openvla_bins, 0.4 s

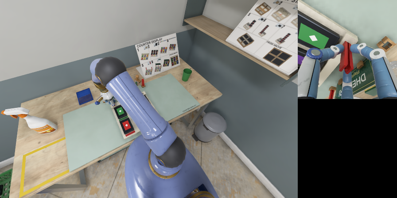R -266 27 861, 6 58 81, -51 -68 52, 16, tips 0 -16 146, 13 7 146, -14 8 147. Base. Camera 780, 0 -59 -81

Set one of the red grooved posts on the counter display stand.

129 132 133 128 119 134 1 128 128 128 128 128 128 128 128 128 128 128 128
